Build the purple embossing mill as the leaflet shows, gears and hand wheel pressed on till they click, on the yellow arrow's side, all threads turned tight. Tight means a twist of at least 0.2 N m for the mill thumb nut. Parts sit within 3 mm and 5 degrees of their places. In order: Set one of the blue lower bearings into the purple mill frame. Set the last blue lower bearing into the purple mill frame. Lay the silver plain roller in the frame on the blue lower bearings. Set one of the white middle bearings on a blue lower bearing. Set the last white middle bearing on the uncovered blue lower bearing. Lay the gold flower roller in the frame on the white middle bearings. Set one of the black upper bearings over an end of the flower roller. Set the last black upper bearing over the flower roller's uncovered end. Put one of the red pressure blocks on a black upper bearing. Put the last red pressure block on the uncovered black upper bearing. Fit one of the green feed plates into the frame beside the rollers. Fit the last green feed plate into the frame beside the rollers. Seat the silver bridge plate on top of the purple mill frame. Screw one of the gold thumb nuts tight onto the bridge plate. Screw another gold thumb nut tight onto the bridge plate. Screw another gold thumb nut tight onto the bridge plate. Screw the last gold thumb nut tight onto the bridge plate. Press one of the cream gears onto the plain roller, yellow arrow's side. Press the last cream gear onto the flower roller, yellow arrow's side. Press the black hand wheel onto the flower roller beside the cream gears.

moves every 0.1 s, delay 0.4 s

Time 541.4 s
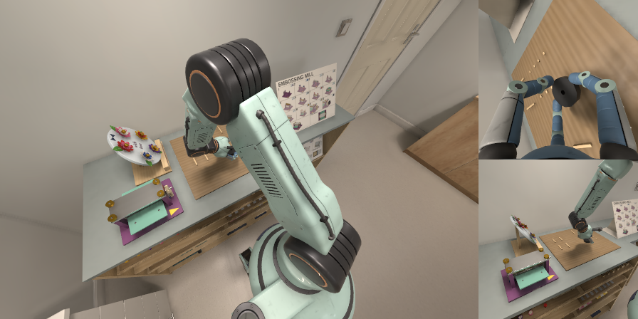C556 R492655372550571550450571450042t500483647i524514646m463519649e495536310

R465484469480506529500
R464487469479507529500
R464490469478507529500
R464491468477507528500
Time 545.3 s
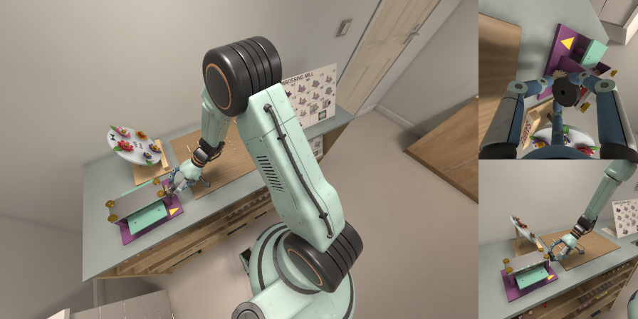C556 R435657322437568462433428481042t500483647i524514646m463519649e500537315

R497500498
R494500497
R494500497
R496500497
R496499497
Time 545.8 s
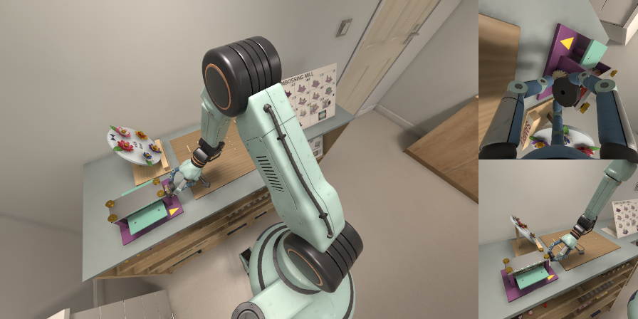C556 R434657321437568462433428481042t500483647i524514646m463519649e500537315

R496499497
R496500498
R498500499
R501500501
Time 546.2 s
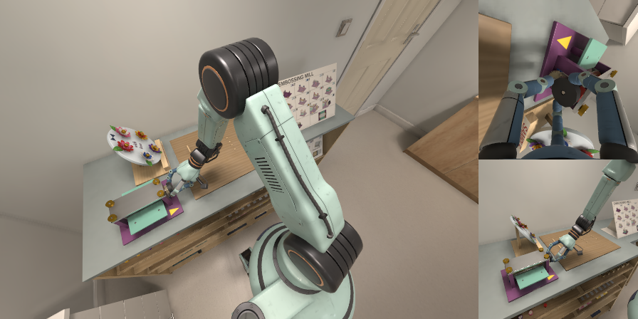C556 R432658320437568462433428481042t500483647i523514646m463519649e498537314

R503501502
R505500503
R506500504
R504500503
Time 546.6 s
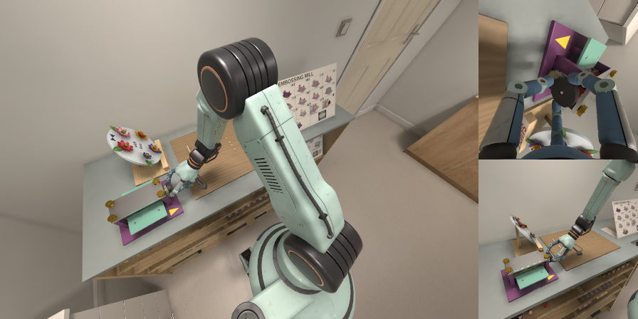C556 R432657320437568462433428481041t500483647i523512645m462518649e498537314

hold
R502499501
hold
hold
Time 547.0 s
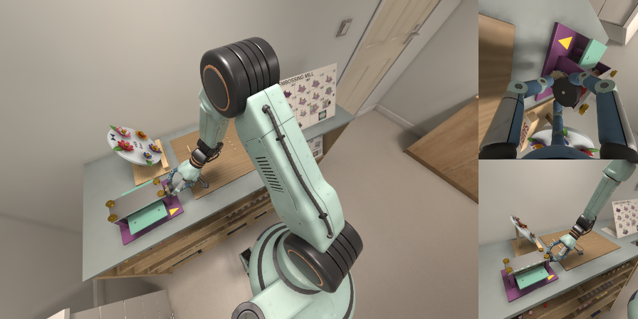C556 R433658321437568462433428481043t500483647i523515646m463521649e499537315

R499499500
R497499498
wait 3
Ri512507500m495506496
Rm495508496
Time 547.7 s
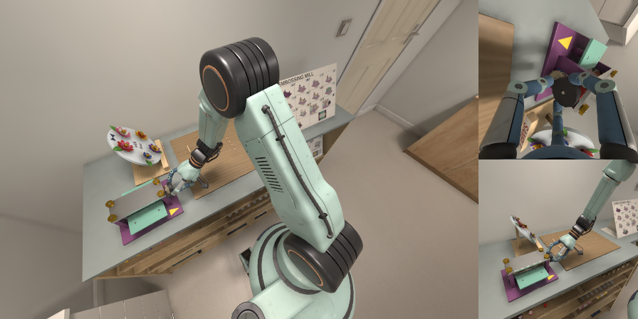C556 R433658321437568462433428481042t500483647i523514646m462520649e498537314

Ri512507500m496509496
Ri513508500m498504498
Ri507504500m501498500
Ri503501500m502495501
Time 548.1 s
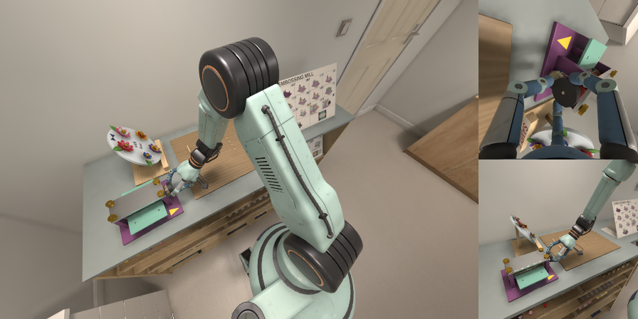C556 R433657320437568462433428481046t500483647i527516646m461522647e498537314

Rm503495502
hold
hold
hold
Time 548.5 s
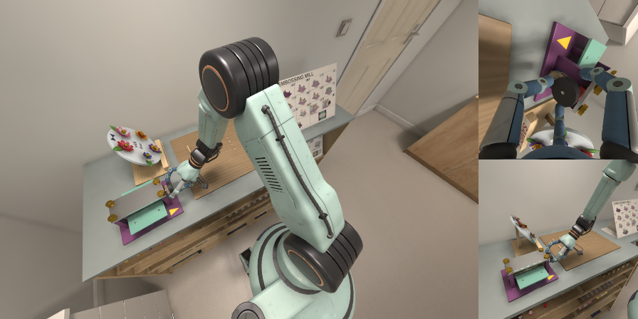C556 R433657320437568462433428481059t500483647i539524646m458527645e498537314

R508496505
R515489509
R513475506
R507462498
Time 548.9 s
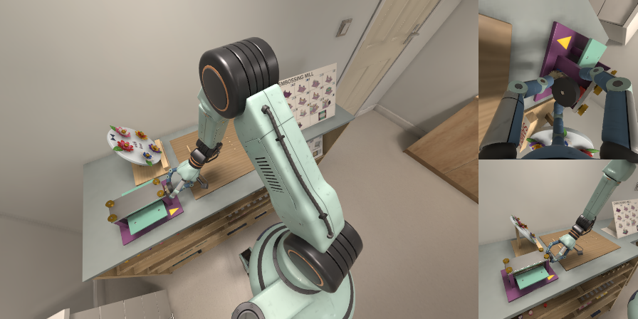C556 R433657320437568462433428481056t500483647i539523646m461523647e498537314

R512458486
R520461476
R525466471
R526472470
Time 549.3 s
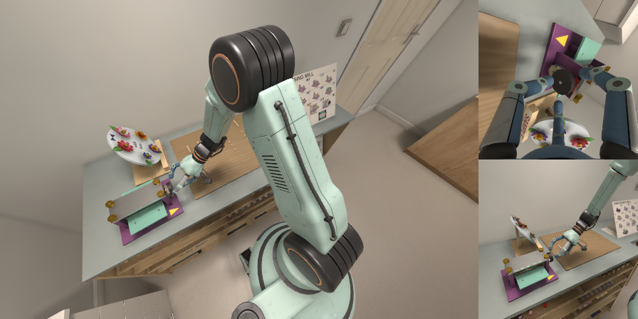C556 R437649322437568462433428481056t500483647i539523646m461523647e503533313

R522478475
R515485482
R507493491
hold
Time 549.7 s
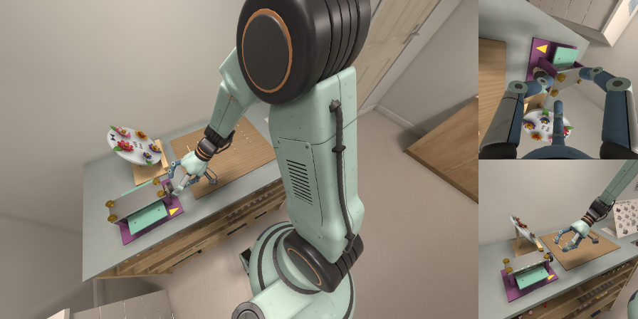C556 R446633312437568463433428481056t500483647i539523646m461523647e514519299

hold
hold
hold
hold
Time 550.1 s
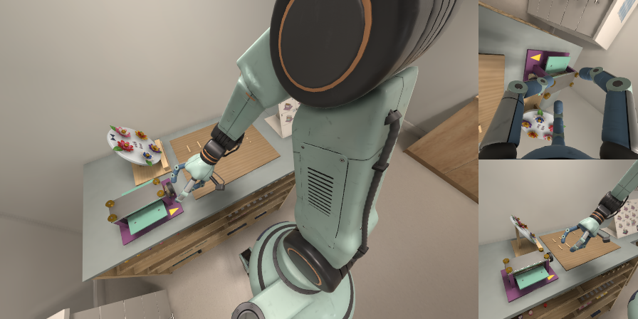C556 R451627306437568463433428481056t500483647i539523646m461523647e521513290

hold
hold
hold
hold
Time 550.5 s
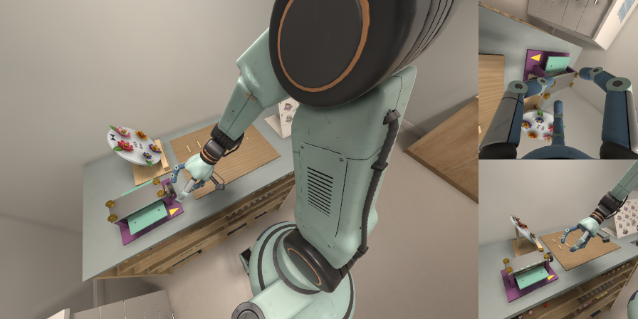C556 R451627306437568462433428481056t500483647i539523646m461523647e521513290

hold
hold
hold
hold
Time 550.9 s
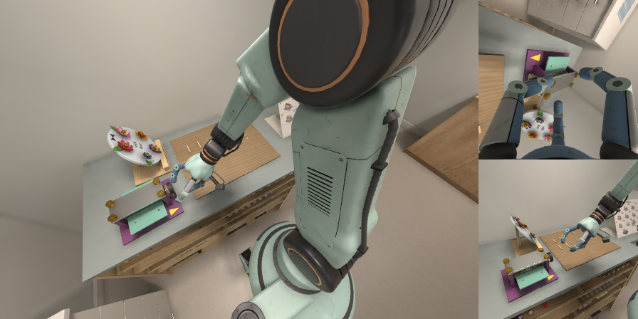C556 R451627306437568462433428481056t500483647i539523646m461523647e521513290

done
